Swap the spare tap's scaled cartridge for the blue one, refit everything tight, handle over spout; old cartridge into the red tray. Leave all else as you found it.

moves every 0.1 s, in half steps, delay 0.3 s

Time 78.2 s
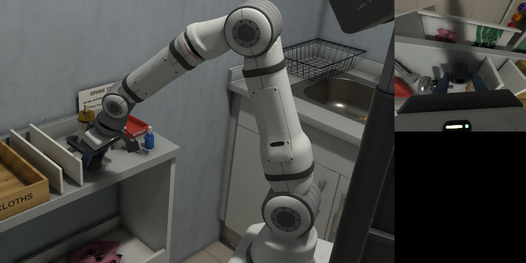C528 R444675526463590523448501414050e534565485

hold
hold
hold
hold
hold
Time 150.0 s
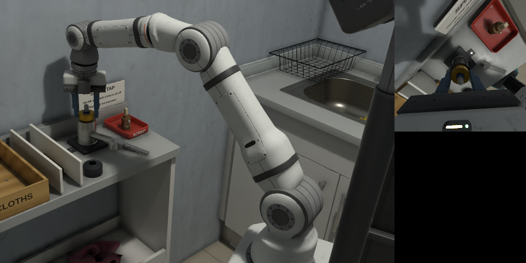C528 R435657560500600500600500510043e510584509

R502500500500616500500
R502500500500616500500
R502500500502616500500
R502500500502616500500
R502500500502616500500
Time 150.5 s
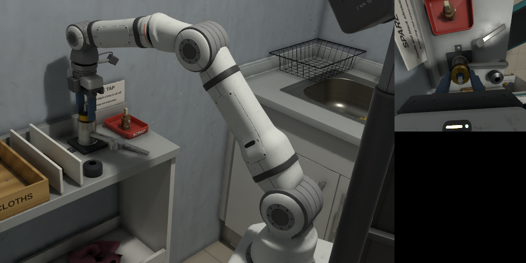C528 R435657560500600500561500421043e510584509

R502500500502616500500
R502500500502616500500
R502500500502616500500
R502500500502616500500
R502500500502616498500
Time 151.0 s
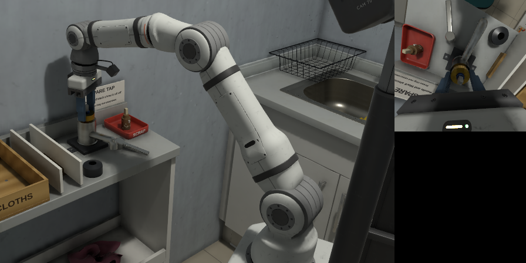C528 R435657560500600499463499407043e510584509

R502500500502616498500
R502500500502614498500
R502500500502600498500
R502500500502586498500
R502500500502578498500
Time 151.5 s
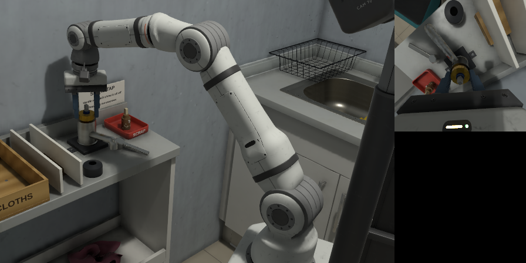C528 R435657560499600500401499484043e511584509

R502500498500578498500
R502500498500576498500
R502500498500576498500
R500500498500576498500
R500500500500576498500
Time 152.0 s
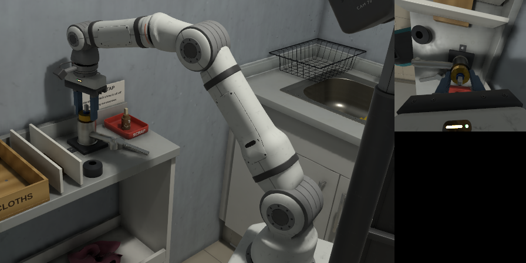C528 R435657560499600500414499550043e511584509

R500500500500578498500
R500500500500576500500
R502500500500558500500
R500500500500496500500
R500500500500476500500
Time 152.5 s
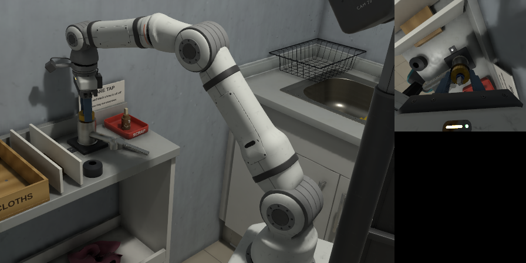C528 R435657560500600500470500595043e510584509

hold
hold
hold
R500500500500496500511
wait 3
R502500500
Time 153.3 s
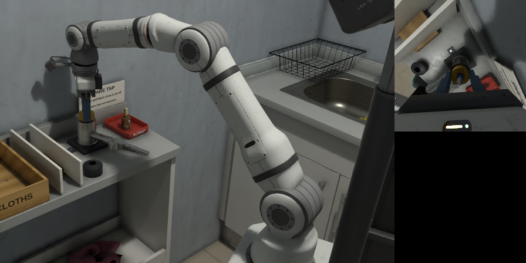C528 R435658560500600500474500597043e510584509

hold
hold
hold
R500470500
R502442498500494502510
